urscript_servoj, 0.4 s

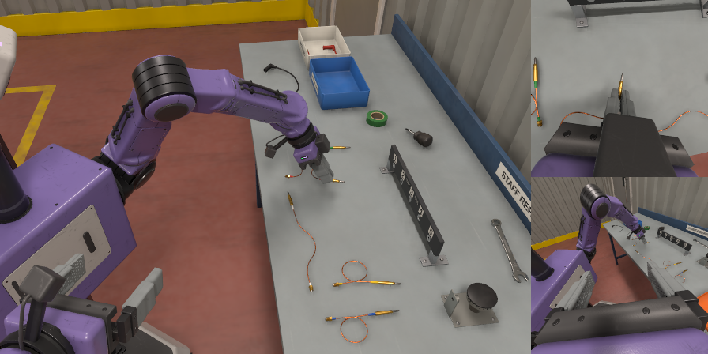R joints 114 53 104 98 139 85 -73, 386 -60 362, -26 90 -35, 96 28 2, 94. L joints 149 -6 -56 119 86 -49 -68, 423 540 52, 47 16 -87, 32 -95 0, 7. Torso joints 604. Camera 706 -239 819, -37 63 -69, 87 50 -1
servoj([1.9931, 0.9193, 1.8190, 1.7131, 2.4325, 1.4773, -1.2664]) # right
rq_move(0) # right
servoj([2.6088, -0.1134, -0.9775, 2.0753, 1.5057, -0.8554, -1.1919]) # left
rq_move(237) # left
set_torso([0.604])

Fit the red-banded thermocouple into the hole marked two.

servoj([1.9913, 0.9203, 1.8185, 1.7151, 2.4329, 1.4760, -1.2675]) # right
servoj([2.3924, -0.1173, -0.9627, 1.7611, 1.4299, -0.8385, -0.7018]) # left
rq_move(255) # left
set_torso([0.605])
